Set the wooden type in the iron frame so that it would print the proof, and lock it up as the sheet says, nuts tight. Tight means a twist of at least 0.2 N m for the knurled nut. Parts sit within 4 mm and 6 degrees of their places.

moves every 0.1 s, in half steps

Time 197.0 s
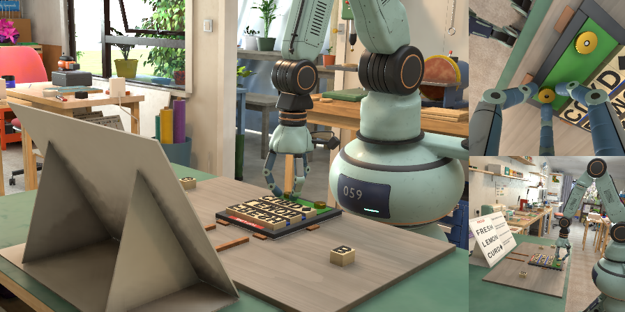C513 R531590556500600500440500420030t500477646i520511647m480511647e556446574

R500500500502382501500
R500500500500382500500
R500500500500384500500
R500500500502382499500
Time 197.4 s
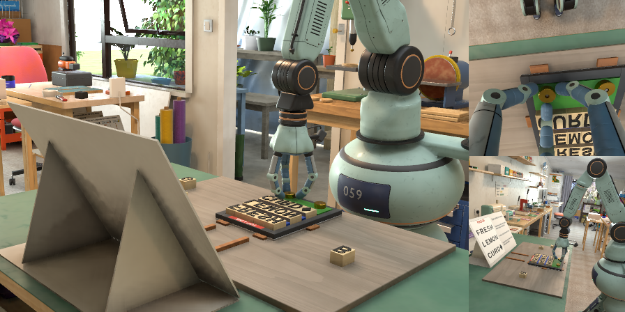C513 R531590555500600500524500403030t500477646i520511647m480511647e556446574

R500500500502382499500
R500500500500380500500
R501500502501382502500
R501500502501382502500
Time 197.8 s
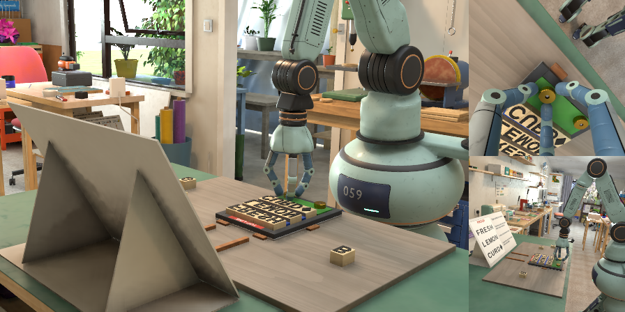C513 R531590556500600500591500459030t500477646i520511647m480511647e556446574

R500500500502382499500t500505500i496498500m504498500
R500500500502382499500
R500500500500400500500i496498500m505498500
R500500500500444500500t500501499i498499499m502499499
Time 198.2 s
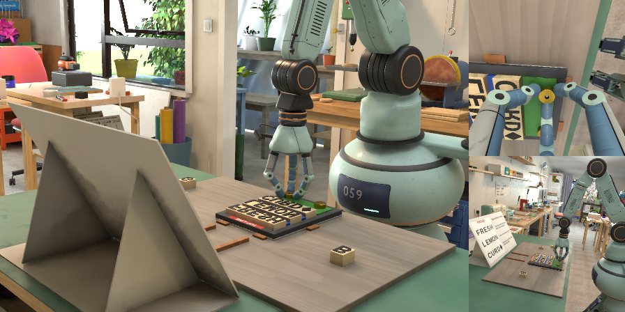C513 R531590556500600500594500535023t500481647i517510647m483510647e556446574

Rt500504498i495497497m506497497
Rt500506497i492495496m509496495
Rt500504498i494496497m507497496
R500500500500518500500t500503499i496497498m506498498
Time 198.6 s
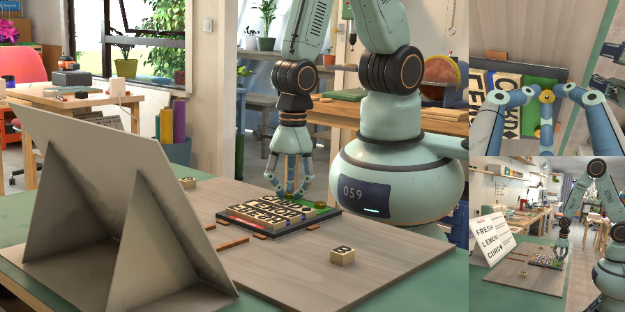C513 R531590556500600501594500535020t500482646i516509646m484509646e556446574

R500498500500564500500
R500498500498602501500m505498498
R500500500498614501500i494498498m506496498
R500500500500616500500t500504498i492498497m506495497
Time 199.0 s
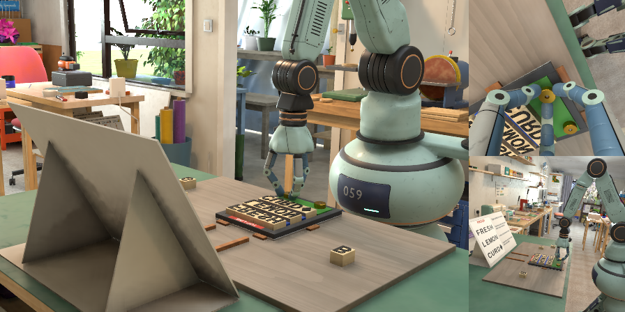C513 R531590556500600500596500473021t500482646i517508646m484510646e556446574

R500498500500618500500t500505498m507495496
R500498500500616500500
R500500500498616501500
R500500500498618501500i492498496
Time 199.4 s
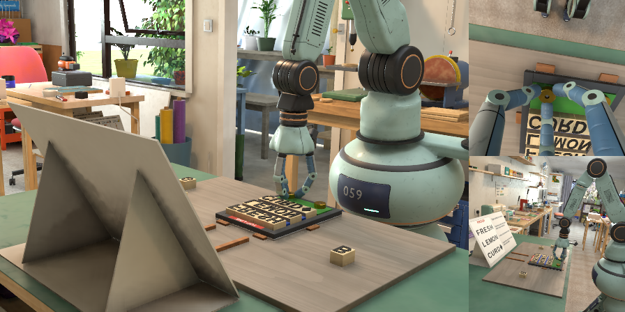C513 R531590556499600500529501404020t500482646i516508646m485509646e556446573

R500498500498616499500
R500498500499618498500
R498498501500618500500
R499498498498618501500
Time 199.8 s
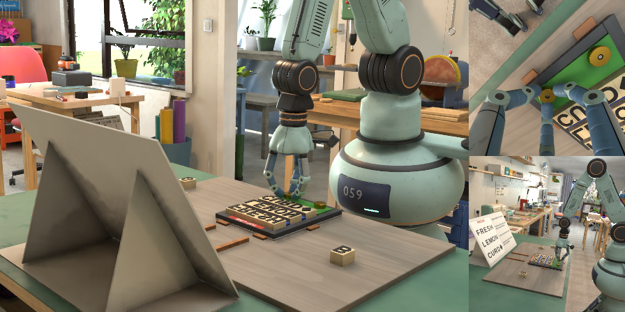C513 R531590556500600501444501417020t500482646i517509646m485509646e556446573

R499498498498616501500
R498498501498616501500
R500498500498616501500
R500498500498618499500
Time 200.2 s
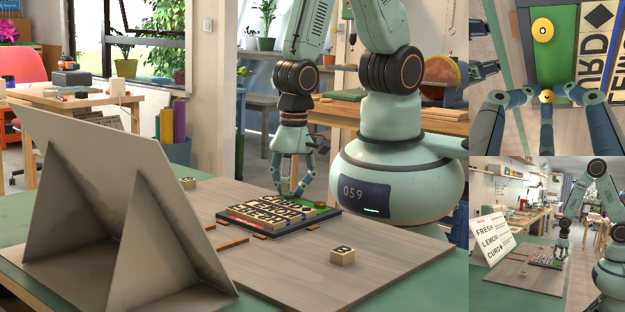C513 R531590555500600500400500492020t500482646i516509646m484509646e556446574

R498498501499616498500
R498498501500616500500
R500498500500614500500
R500498500498614501500
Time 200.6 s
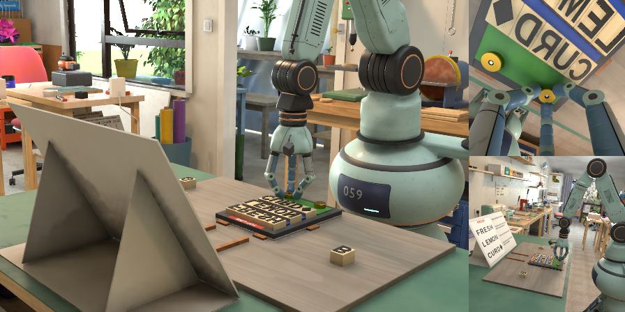C513 R531590555500600501430500572020t500482646i516509645m484509646e556446574

R500498500498614501500
R500498500500618500500
R498498501500618500500
R500498500500618500500
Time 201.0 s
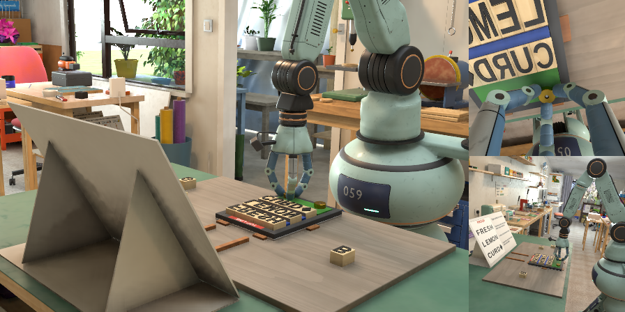C513 R531590555500600500512500599020t500482646i516509645m484509646e556446574

R500498500500618500500
R500498500500600500500t500503499i495499499m504497499
R500498500500560500500t500501500i499500500m501499500
R500498500500524500500t500498500i501501500m498501500
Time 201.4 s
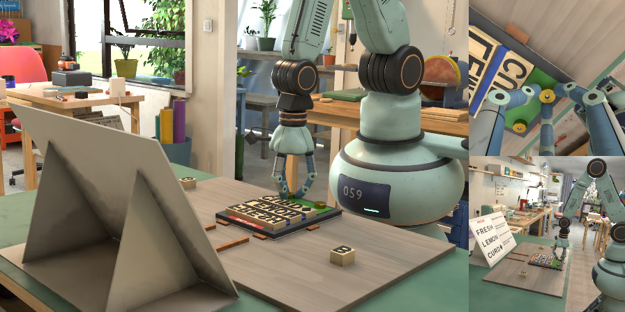C513 R531590555500600501566500575022t500482646i517509646m483509647e556446574

R500500500500508500500t500497500i502501500
Ri502501499m498501499
hold
Rt500499500
R501500502500482500500t500498500i501501500
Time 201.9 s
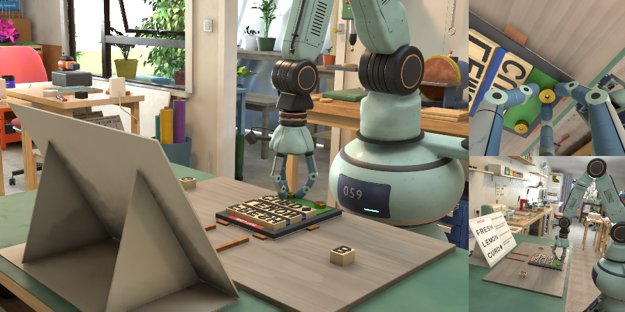C513 R531590555500600501568500574027t500479646i519511645m481510646e556446573

R501500502500436500500i501501501m499501501
R500500500500396500500
R500500500500384500500m499501501
R500500500501382502500
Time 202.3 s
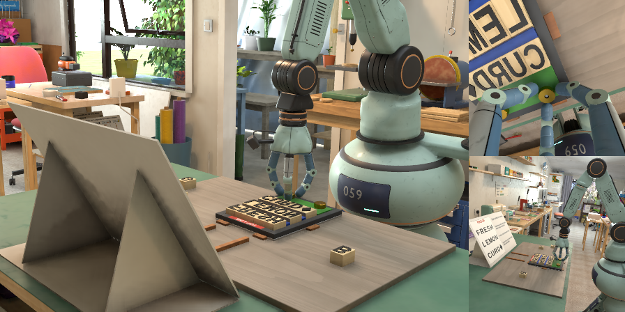C513 R531590556500600500508500600030t500477646i520511646m480511647e556446574

R500500500501384502500
R500498500502382499500
R500500500502380499500
R500500500500382500500
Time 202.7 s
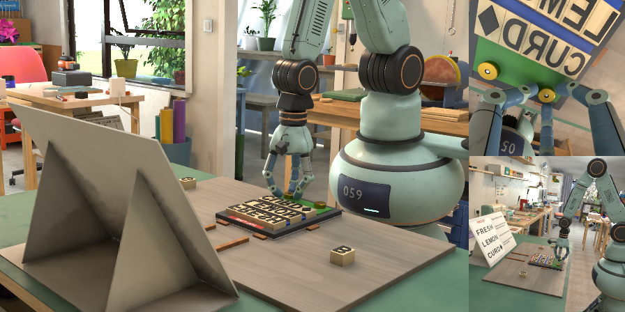C513 R531590556500600501427499569030t500477646i520512646m480512647e556446574

R500500500500382500500
R500500500502384499500
R500500500502382499500
R499500498500384500500
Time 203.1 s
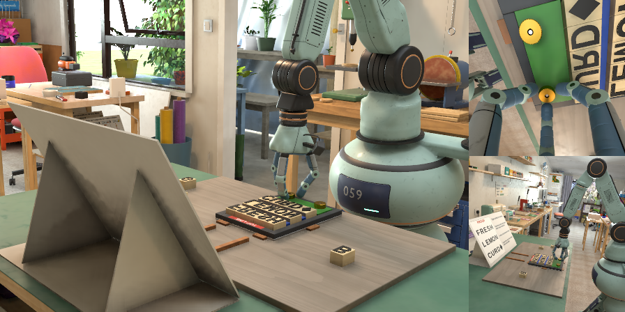C513 R531590556500600501401500486030t500477646i520512646m480512647e556446574

R500500500500382500500
R500500500500380500500
R500500500502382499500
R500500500502382501500
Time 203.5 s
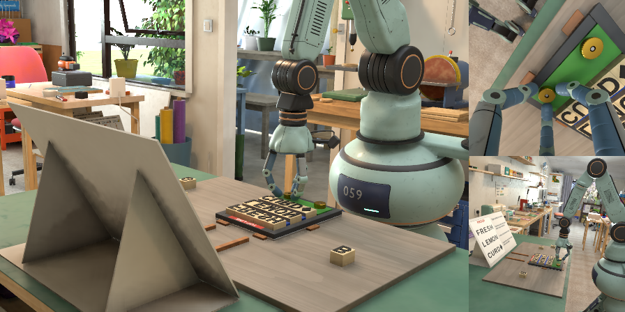C513 R531590555500600500440500420030t500477646i520512646m480512647e556446574

R500500500500382500500
R500500500500382500500
R498500501500382500500
R500500500502384499500
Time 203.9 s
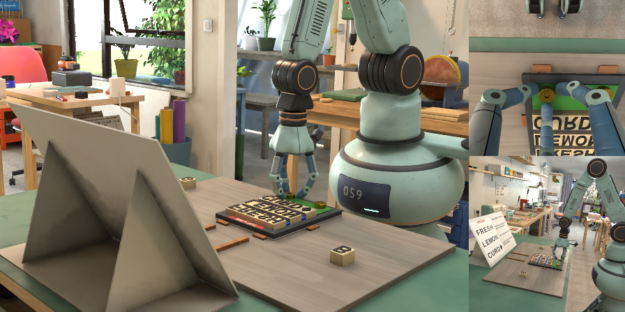C513 R531590555500600500536500407030t500477646i520512646m480512647e556446574

R500500500502382501500
R500500500501382502500
R500500500500382500500
R500500500500382500500t500504500i496498500m504497500
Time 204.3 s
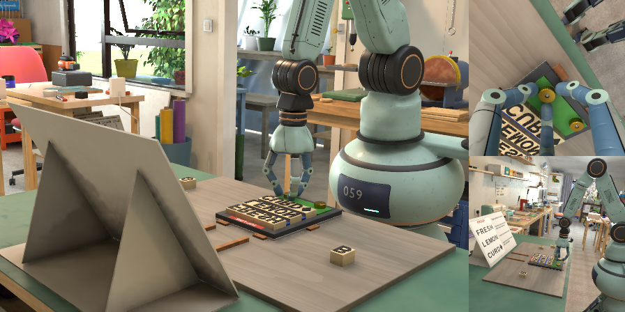C513 R531590555500600500595500469030t500477646i520512646m480512647e556446574

R500500500500382500500
R500500500502402501500t500504500i496498500m505497500
R500500500501448502500t500504500i496498500
R500500500500484500500t500502499i497498498m505498498
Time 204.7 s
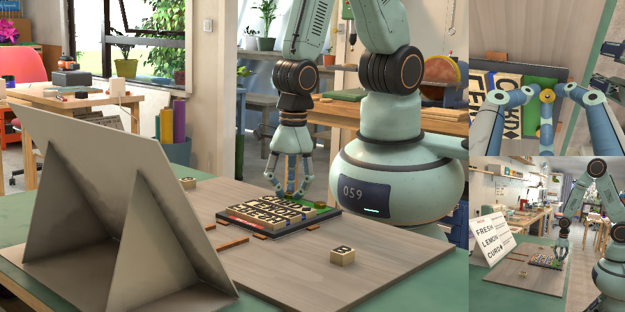C513 R531590555500600501594500535023t500481646i517510647m483509647e556446574

Rt500504498i493495496m509496496
Rm508497496
R500500500500518500500i495496497
R501500502500564500500t500502499i496497498m506498497
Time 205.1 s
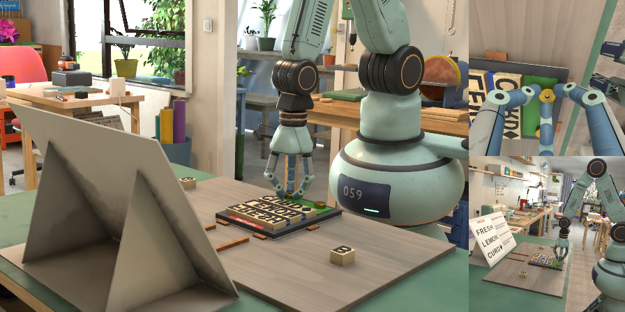C513 R531590555500600501595500532020t500482646i516509646m484508647e556446573

R501500502498602501500i496498498
R501500502498616501500t500503499i494499498m506497497
R500498500499616498500t500504498i493499497m506496496
R500498500499618498500i492499497m507495496
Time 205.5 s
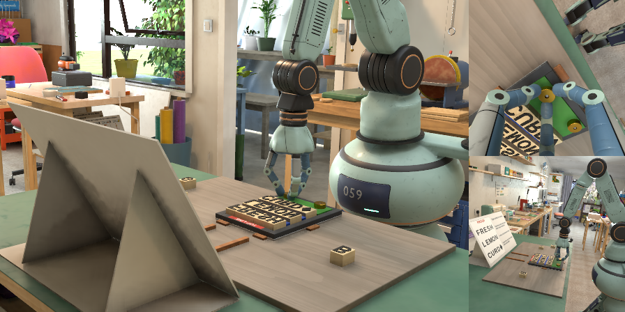C513 R531590556500600500593500462021t500482646i516508646m484509646e556446574

R500500500500618500500
R500500500500618500500
R500498500498616501500
R500498500498618501500
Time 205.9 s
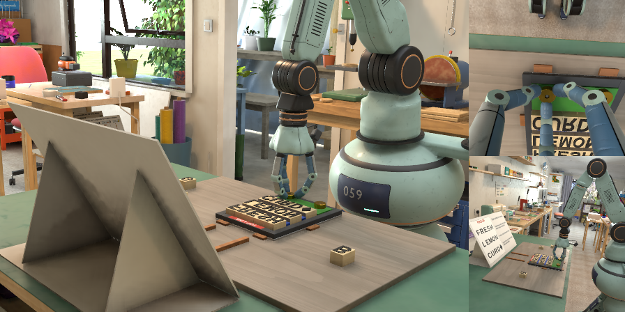C513 R531590556500600501529501404020t500482645i516509646m484509646e556446574

R500498500500618500500
R500498500499616498500
R500498500498618501500
R500498500498616501500
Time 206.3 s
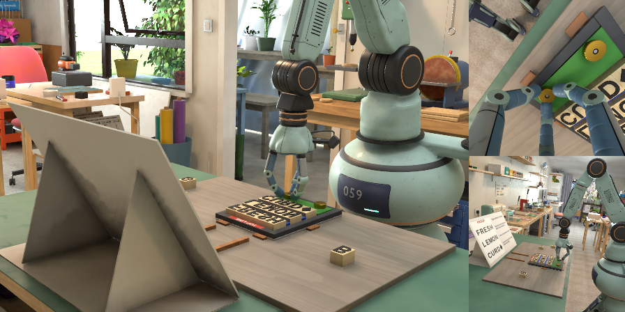C513 R531590556500600501435500424020t500482645i516509646m484509646e556446574

R500498500498616501500m507495497
R500498500500620500500i492499497
R500498500499618498500
R500498500498614501500
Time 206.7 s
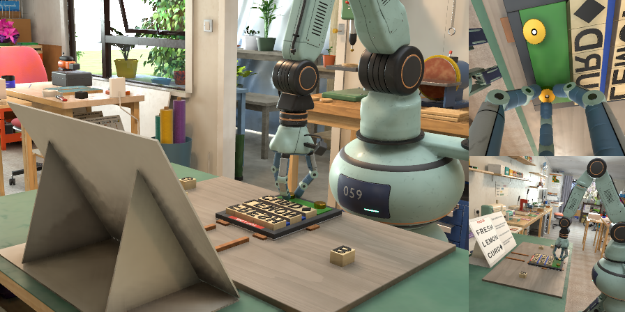C513 R531590555500600501400500503020t500482645i516509646m484508646e556446573

R500498500498616501500
R500498500498616501500
R501498502500616500500
R501498502500616500500
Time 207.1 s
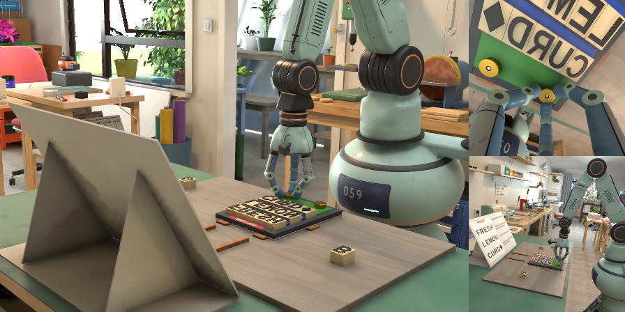C513 R531590555500600501439499579020t500482646i516509646m484508646e556446574

R500500500498616501500
R500498500498618501500
R500498500500620500500
R500498500500616500500
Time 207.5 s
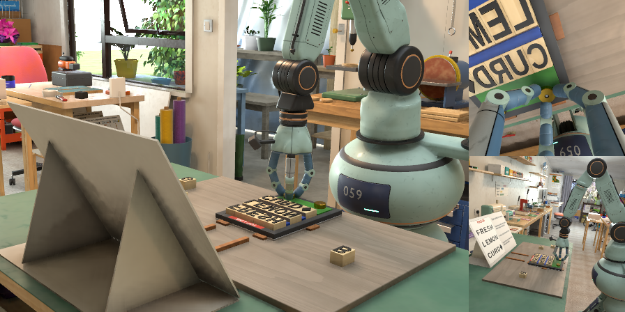C513 R531590555500600501523499597020t500482646i516509646m484508647e556446573

R500500500498600501500t500503499i496499498m504497498
R500502500498562501500t500501500i499500500m501499500
R500502500500526500500t500498500i502501500m498501500
Rt500497500i502502500m497501500
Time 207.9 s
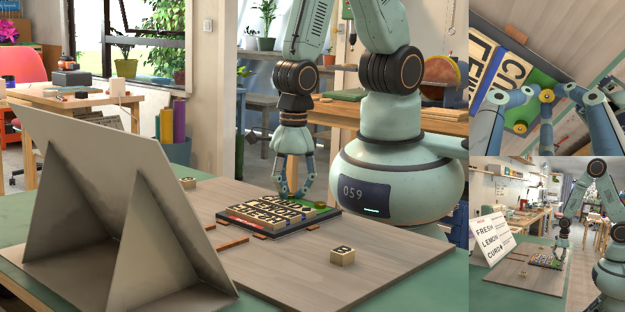C513 R531590556500600500567500574021t500482646i516509646m484508647e556446573

hold
Ri501501500
hold
R500500500500482500500
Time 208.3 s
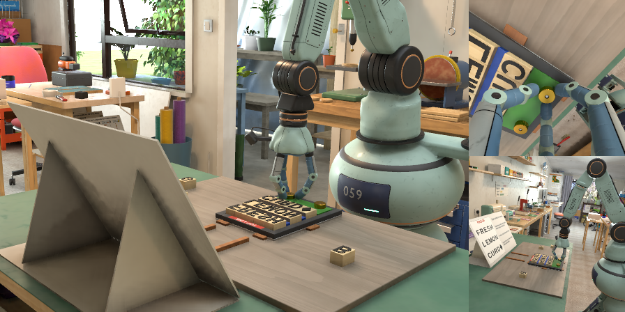C513 R531590555500600500566500575026t500479646i518511646m482509646e556446573

R500498500500436500500t500501500m498501501
R500498500502398499500m498501501
R501498502502384499500t500499500i501500500m498502500
R500500500500384500500m499502500
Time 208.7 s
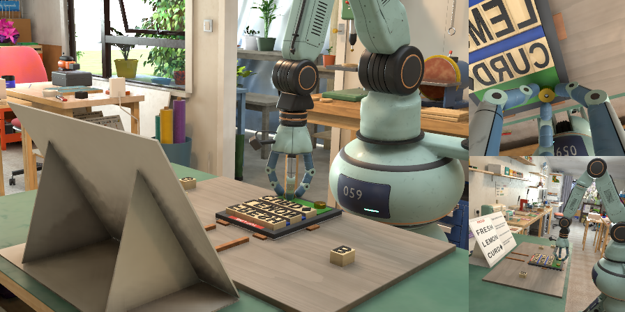C513 R531590556500600501508499600027t500479646i518511646m480510647e556446574

R500500500500382500500t500498501
R500500500500380500500i501500501
R500500500500384500500
R500500500500384500500
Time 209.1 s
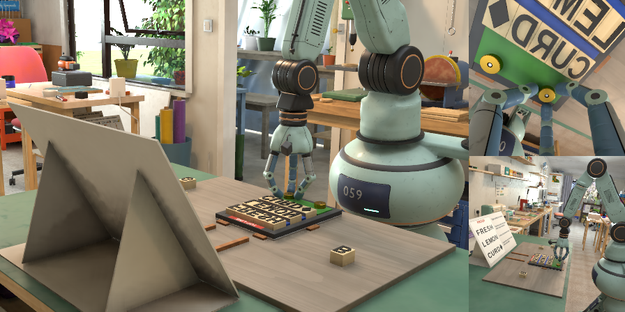C513 R531590556500600500420500560030t500477647i520511647m480511647e556446574

R500500500502384499500
R500500500502384501500
R500500500500384500500
R500500500500380500500
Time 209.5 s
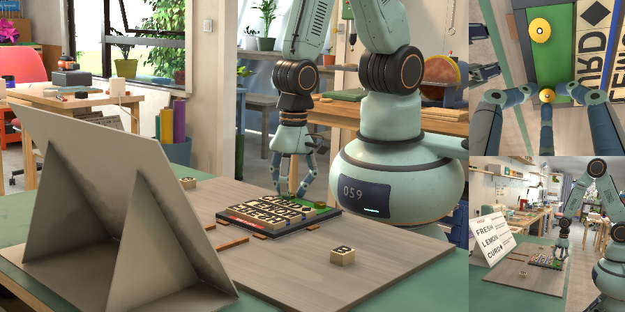C513 R531590556500600500401500485030t500477647i520511647m480511647e556446574

R500500500500384500500
R500500500502382499500
R500500500502382499500
R500500500500382500500
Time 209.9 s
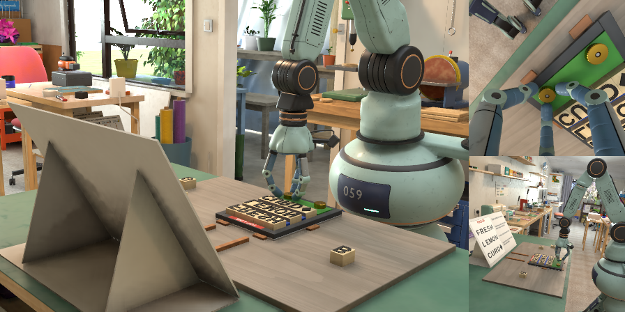C513 R531590556500600501449501414030t500477647i520511647m480511647e556446574

R500500500500382500500
R500500500501382502500
R500500500501382502500
R500500500502382499500
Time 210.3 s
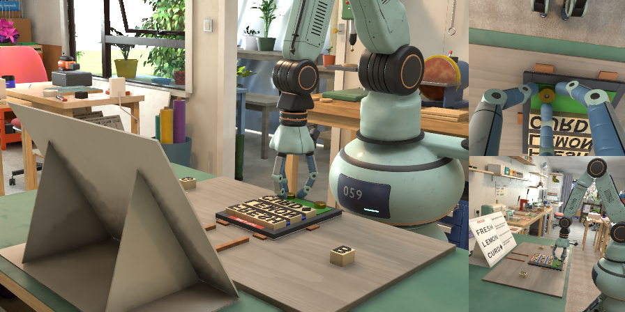C513 R531590556500600500546500411030t500477647i520511647m480511647e556446574

R500500500502382499500
R500500500500382500500t500510500i495497500m509495500
R500502500501384502500m510495500
R500502500501402502500t500506500i495497500m505497500
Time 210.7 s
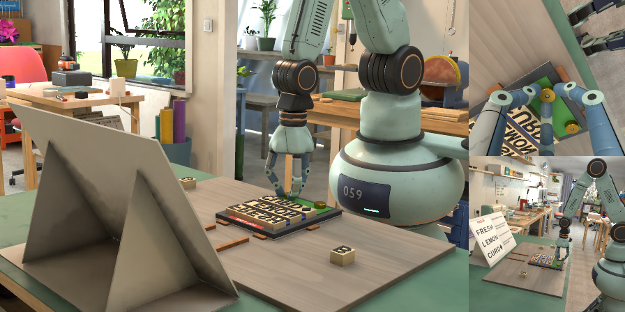C513 R531590555500600500595500469021t500483648i517510647m484509647e556446574

R502502499502446499500i498499499
Rt500509495i489494494m511495494
R501502502500498500500t500517491i480489488m521490488
Rt500525486i472484481m530485480
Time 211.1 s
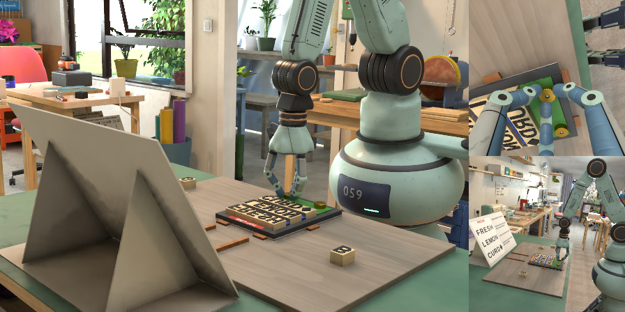C513 R531590555500600500600500493018t500484647i515509646m484508647e556446574

Ri473484481m530485479
R502502499500520500500
R502502499500566500500m529486480
R502504501500602500500m528485480
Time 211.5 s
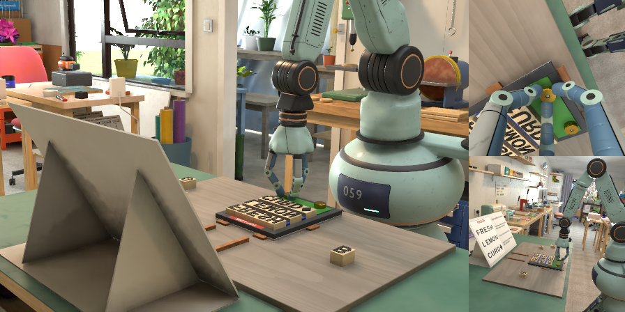C513 R530590555499600500593501462017t500485647i516507646m486509646e556446573

R504504501499618498500
R504504501499620498500i471487481m527483481
R504504499499620498500
R504504499498622501500t500522487i468492481
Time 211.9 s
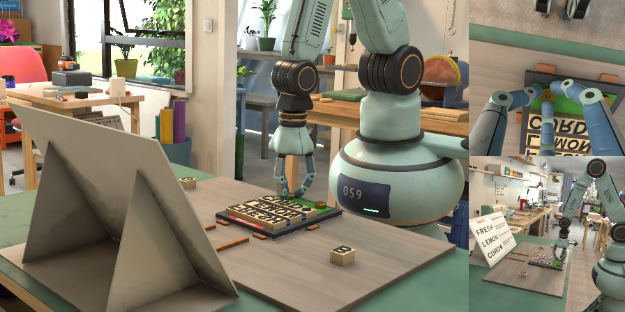C513 R530590556500600501529501404017t500485646i518503646m487509646e556446573

R504504499498622501500
R501502498498618499500i468494481m526481480
R501502498499614498500
R501502498500608500500
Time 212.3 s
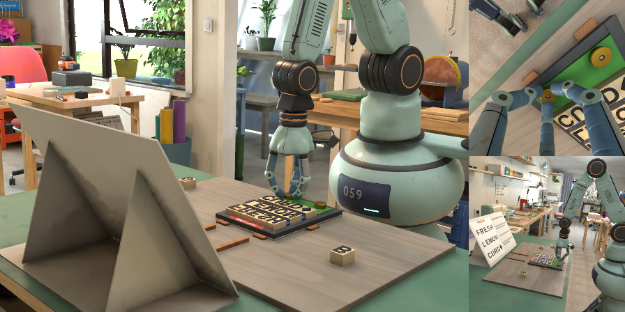C513 R531590556500600501446501416017t500485646i517505646m486509646e556446573

R499502496498590501500i468494481
R499502496498580501500
R499502498500566500500
R498502499500554500500
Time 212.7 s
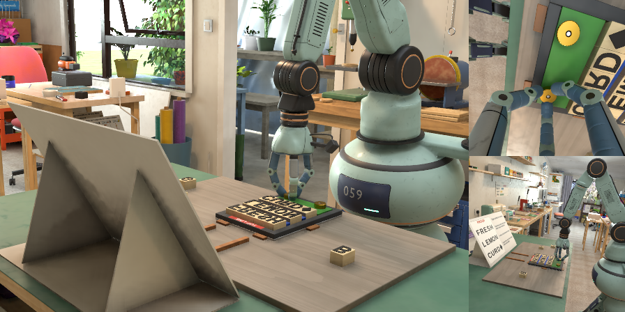C513 R531590556500600501412500453017t500485646i517506646m485509646e556446573

R498502499498546499500i468494481m526481480
R498502499498540499500
R498502499500536500500i467495481
R498502499500534500500
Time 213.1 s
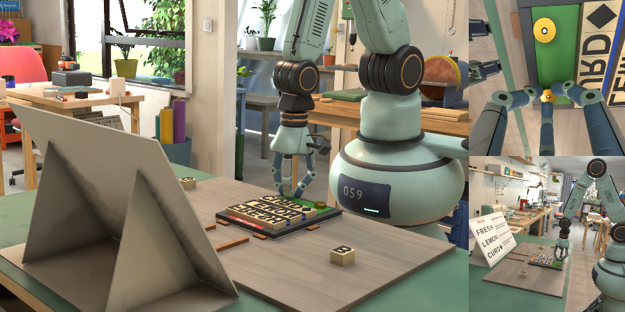C513 R531590556500600501402500481017t500485646i517506646m486509646e556446573

R498502499500534500500
R498502499500534500500
R498502499498534501500i467496481m526480480
R496502499498530501500
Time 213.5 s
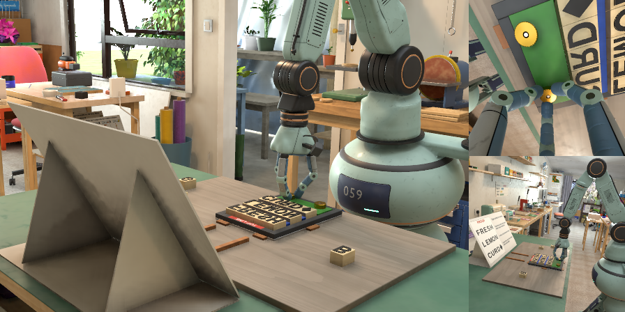C513 R531590556500600501400500505017t500485646i517506646m486509646e556446573

R496502499500522500500
R496502499500516500500t501521488i466497480m525479480
R496502499498514501500
R496502499498514501500
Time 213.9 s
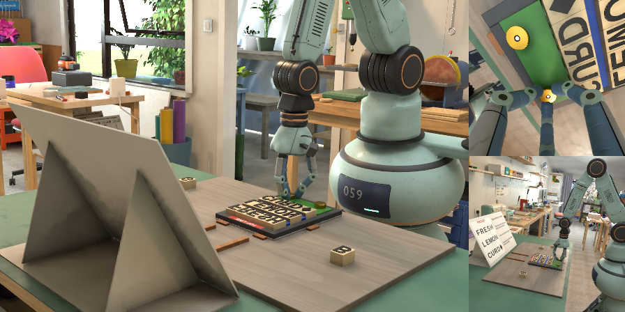C513 R531590556500600500402500519017t500485646i517506646m486509646e556446573

R496502499500514500500
R498502499500512500500t501521488i466498480
R496502501498512501500
R496502501498514501500
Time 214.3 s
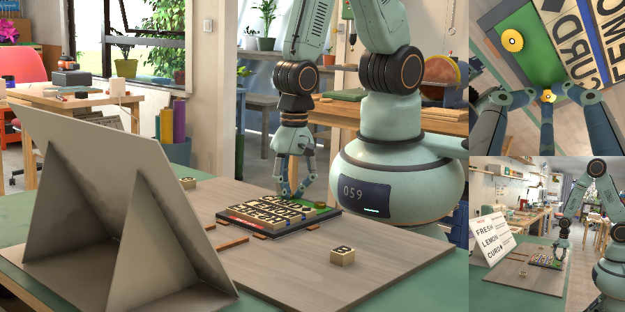C513 R531590556500600500404500526017t500485646i517506646m486509646e556446573

R498502499500514500500t501521488i465499480m524478480
R498500501500496500500
Rt501520489
hold
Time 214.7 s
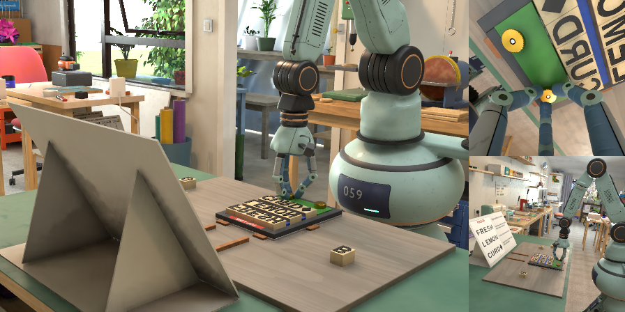C513 R531590555500600501403500525017t500485646i516507646m484507646e556446573

hold
R498500501500502500500
Rt500511495i481497491m514490492
R499498502t500499500i500499500m501500500
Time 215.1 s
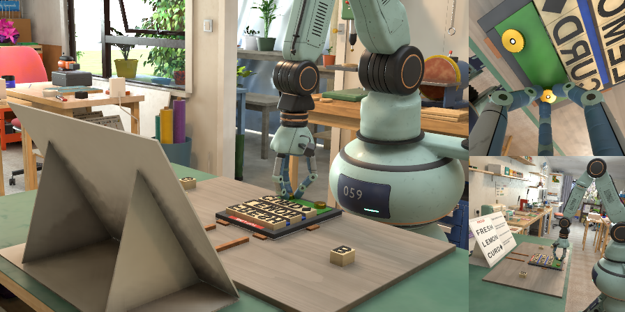C513 R531590555500600501403500524017t500485646i516508646m484506646e556446573

R499494502t500498500i502500500m499502500
R498490501t500496500i503502500m497502500
R500478500t500494499i503504499m496503499
R500464500t500494500i503504500m497503500
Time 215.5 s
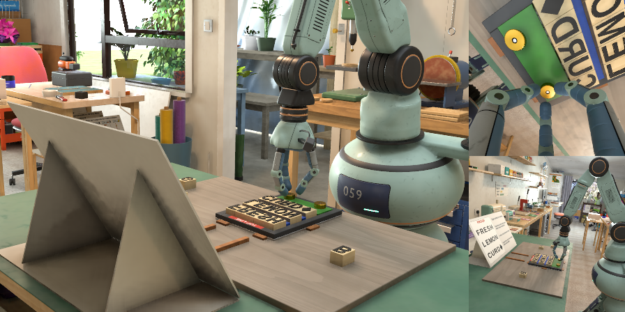C513 R531587556500600501403500525027t500479646i520510646m481509646e558445575

R503460497500486500500t500489500i508506500m492507500
R510466491500460500500t500479500i518511500m483512500
R523456479500434500500t500470500i526516500m474516500
R537434467500416500500t500472500i524514500m475515500
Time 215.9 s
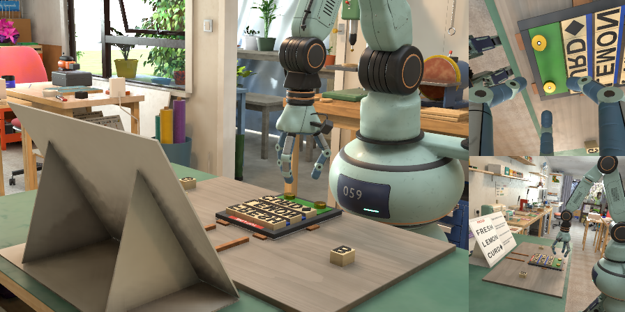C513 R535577552500600500401500489073t500454647i539522647m462521647e567440580

R545416461500402500500
R547412459502398499500
R547412459501398498500
R545414459501400498500i501501500
